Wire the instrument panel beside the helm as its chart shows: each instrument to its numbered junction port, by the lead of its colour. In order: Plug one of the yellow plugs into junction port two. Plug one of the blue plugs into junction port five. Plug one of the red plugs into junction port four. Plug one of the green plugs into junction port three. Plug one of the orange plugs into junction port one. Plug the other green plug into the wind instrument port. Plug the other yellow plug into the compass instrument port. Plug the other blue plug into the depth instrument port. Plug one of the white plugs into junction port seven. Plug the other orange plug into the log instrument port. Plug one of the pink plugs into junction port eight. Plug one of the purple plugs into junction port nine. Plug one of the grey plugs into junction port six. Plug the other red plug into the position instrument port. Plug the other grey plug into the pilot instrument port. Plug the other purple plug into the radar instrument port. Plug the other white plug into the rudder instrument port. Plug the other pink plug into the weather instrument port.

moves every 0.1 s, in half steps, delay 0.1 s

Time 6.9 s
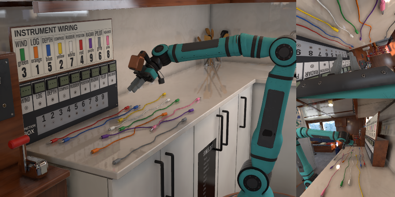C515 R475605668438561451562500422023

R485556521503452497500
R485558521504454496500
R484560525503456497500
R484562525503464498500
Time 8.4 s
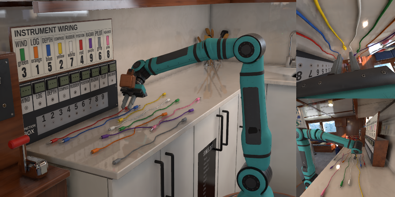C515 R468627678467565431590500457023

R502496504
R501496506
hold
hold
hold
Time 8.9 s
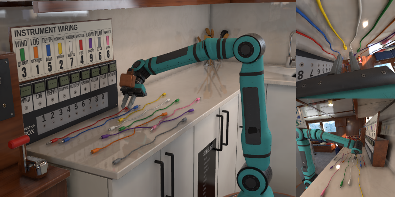C515 R468627679467565431590500457023

R499506489
R492514477
R485524463500498500500
R479532455
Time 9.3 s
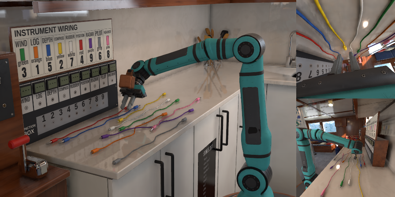C515 R467628676467565431590500457023

R480538454
R483542459
R489536472
R493530481
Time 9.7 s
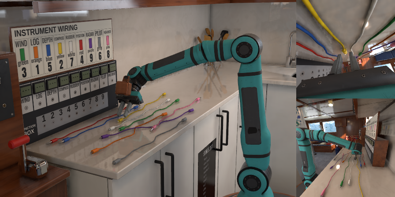C515 R463635669468565431591500458023

hold
R500506496
R501504497500498500478
hold
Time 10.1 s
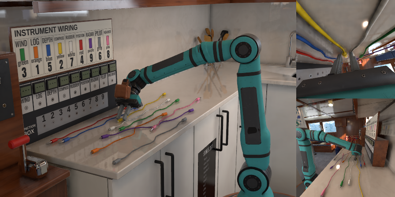C515 R462637668468564431591500458023

hold
hold
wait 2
R500490500501502502500
R497474499
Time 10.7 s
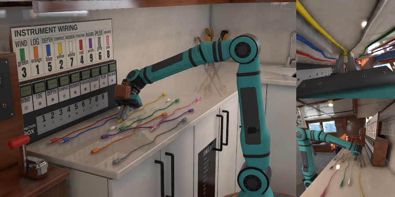C515 R463637667469564430591499459012

R489454490501504502500
R480440476501508502500
R465446459500518500500
R453458447498530501500
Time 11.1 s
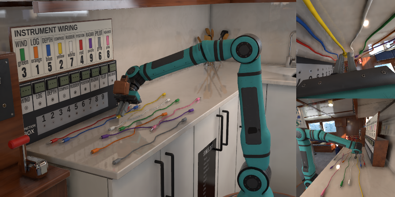C515 R461631666467565431590500457012

R450476447498540501500
R455486450499546503500
R460492454501546502500
R462492456501546502500
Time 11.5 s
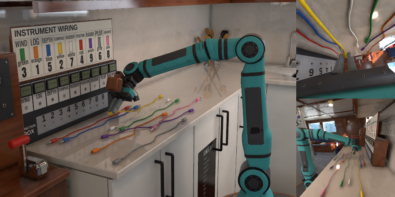C515 R452626658454564439579499439012

R460494458501546502500
R460494458500548503500
R463494457500548503500
R462494457499548502500
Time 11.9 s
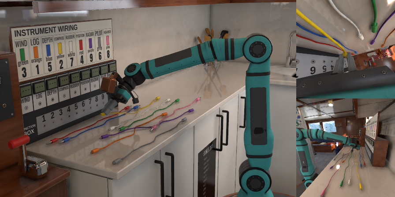C515 R445625650439564454560500420012

R463494457500546500500
R464494458500546500500
R464494459502544501500
R466492460501544503500
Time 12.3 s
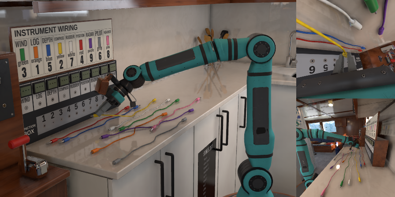C515 R438624643429564473535499406012

R468492459501542502500
R470494460500540500500
R472494461500538500500
R470496463500538500500
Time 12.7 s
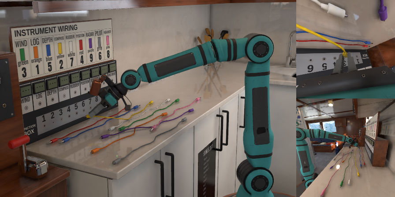C515 R432623637424564492510500401012

R470494462500540502500
R468494460500542500500
R465494458500544500500
R462494457500546500500
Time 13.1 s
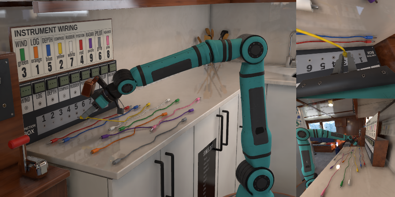C515 R426622630424564510487500401012

R459498457500546502500
R447502457501544502500
R437510461501540502500
R433520481500528500500
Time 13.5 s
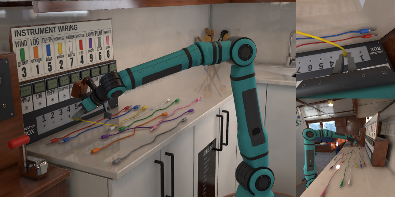C515 R418621623429564530460499408012

R439530504
R453524519501506502500
R467516519
R482508513
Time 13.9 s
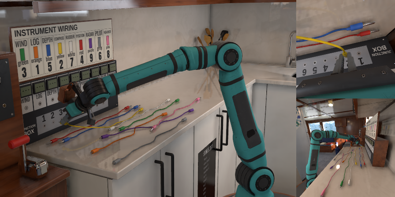C515 R406625622434564539449500414012

R493502504500500500500
hold
hold
hold
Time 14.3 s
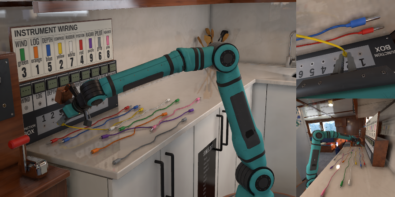C515 R404626624434564539449500414012

hold
hold
R505502497
hold
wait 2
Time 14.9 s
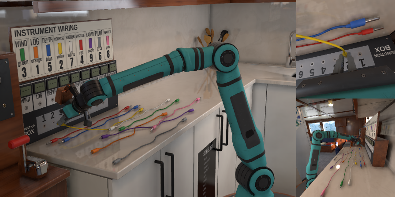C515 R404626624434564539449500414012

hold
R500500500
R495500503
R491498505
R491498505
R493498504
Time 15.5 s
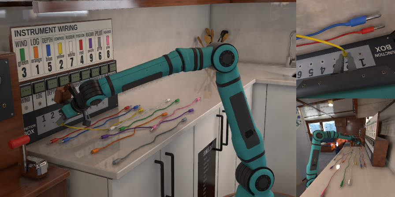C515 R402626625434564539449500414012

R493500504
R491500505
R492500507
R492498507
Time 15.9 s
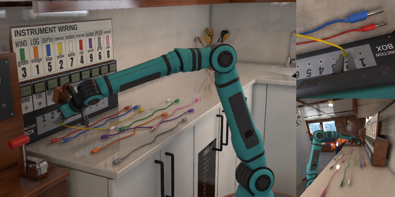C515 R400626626434564539449500414012

R494498506
R491498505
R490498506
R490498506
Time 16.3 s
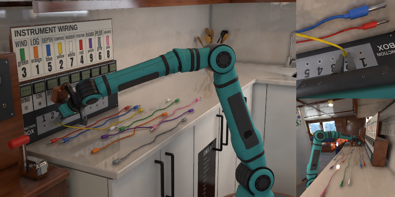C515 R399626627434564539449500414012

R490500506
R491500505
hold
hold
